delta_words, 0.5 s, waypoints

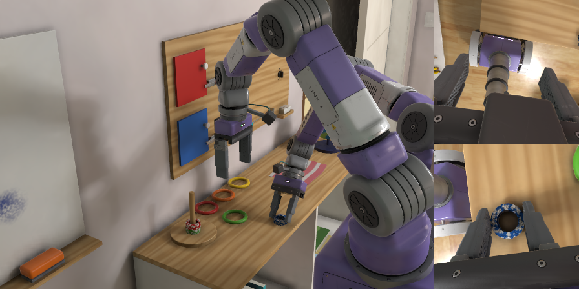R 177 761 1281, -32 81 -49, -84 0 55, 42. L 30 480 1055, 0 100 0, 55 0 83, 94. Camera 782, -1 37 93, 100 2 0

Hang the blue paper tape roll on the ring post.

R left 2 up 16 cw 1 close 6 L right 0
